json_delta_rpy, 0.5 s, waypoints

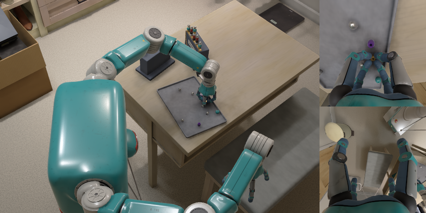R 528 -178 301, 0 0 -100, 0 100 0, 126, tips 0 -73 123, 72 0 123, 0 72 123, -72 0 123. L 508 398 20, 0 -1 -100, 40 92 -1, 12, tips 0 13 122, 12 0 121, 0 -12 121, -12 0 121. Base. Camera 173 -791 1514, 6 61 -79, 100 -8 1

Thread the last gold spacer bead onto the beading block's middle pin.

{"right": {"position": {"x": 0.2, "y": 0.1, "z": -0.1}, "thumb": {"thumb_x": 0.0, "thumb_y": 0.1, "thumb_z": 0.0}, "middle": {"middle_x": 0.0, "middle_y": -0.1, "middle_z": 0.0}, "ring": {"ring_x": 0.1, "ring_y": 0.0, "ring_z": 0.0}}, "left": {"position": {"x": -1.0, "y": -1.1, "z": 0.4}, "rotation": {"roll": 0.0, "pitch": 0.1, "yaw": 0.0}, "grip": 0.18, "thumb": {"thumb_x": 0.0, "thumb_y": 5.8, "thumb_z": 1.6}, "index": {"index_x": 6.9, "index_y": 0.0, "index_z": 1.6}, "middle": {"middle_x": 0.0, "middle_y": -7.0, "middle_z": 2.3}, "ring": {"ring_x": -6.8, "ring_y": 0.0, "ring_z": 1.6}}, "base": {"forward": 0.2, "left": 0.0, "turn_left": 0.0}}
